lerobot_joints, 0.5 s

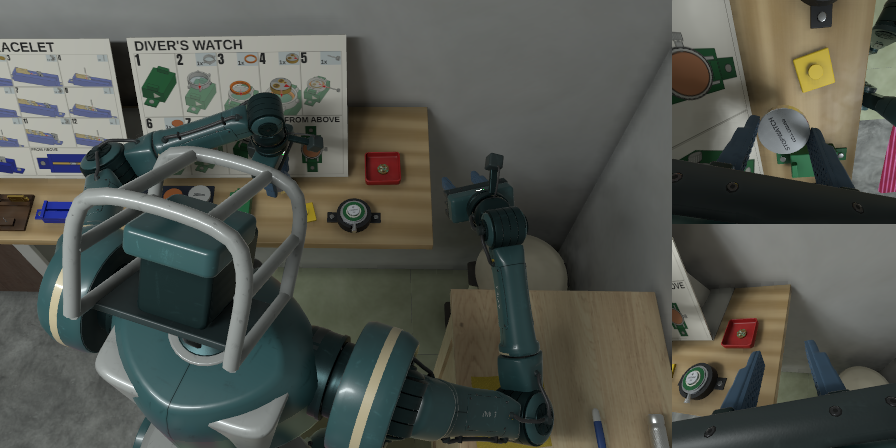R joints 22 40 -13 115 -125 66 -5, 534 -211 988, 67 46 -58, 57 -82 0, 45. L joints 60 32 -61 100 67 -105 151, 457 138 917, 0 0 -100, -100 -4 0, 53. Torso joints 407. Base. Camera -189 -284 2088, 44 20 -87, 37 -93 -3
{"right_j1.pos": 21.8, "right_j2.pos": 40.0, "right_j3.pos": -12.8, "right_j4.pos": 115.2, "right_j5.pos": -125.1, "right_j6.pos": 66.3, "right_j7.pos": -4.6, "right_grip.pos": 41, "left_j1.pos": 60.3, "left_j2.pos": 32.0, "left_j3.pos": -61.4, "left_j4.pos": 100.3, "left_j5.pos": 66.9, "left_j6.pos": -105.1, "left_j7.pos": 151.3, "left_grip.pos": 48, "t1.pos": 406.8, "forward.pos": 0.0, "left.pos": 0.0, "turn_left.pos": 0.0}

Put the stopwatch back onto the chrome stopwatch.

{"right_j1.pos": 21.5, "right_j2.pos": 40.8, "right_j3.pos": -11.1, "right_j4.pos": 114.5, "right_j5.pos": -125.4, "right_j6.pos": 65.8, "right_j7.pos": -3.6, "right_grip.pos": 41, "left_j1.pos": 62.6, "left_j2.pos": 17.7, "left_j3.pos": -64.2, "left_j4.pos": 91.1, "left_j5.pos": 63.2, "left_j6.pos": -105.8, "left_j7.pos": 155.4, "left_grip.pos": 38, "t1.pos": 406.8, "forward.pos": -0.1, "left.pos": 0.1, "turn_left.pos": 0.0}
